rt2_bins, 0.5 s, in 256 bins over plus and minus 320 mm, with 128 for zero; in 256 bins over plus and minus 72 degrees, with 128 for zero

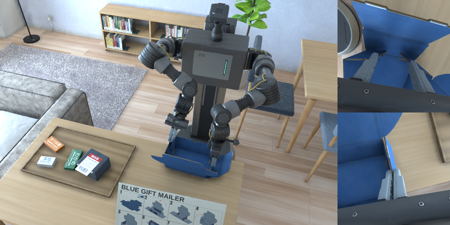R 574 -119 138, 46 -19 -87, -6 -98 18, 3. L 595 117 86, 1 1 -100, 100 -4 1, 62. Base. Camera 1499 108 1227, -70 -18 -69, -26 96 1

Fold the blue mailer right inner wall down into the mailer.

0 128 129 128 128 128 129 255 127 123 125 127 128 128 214 128 128 128
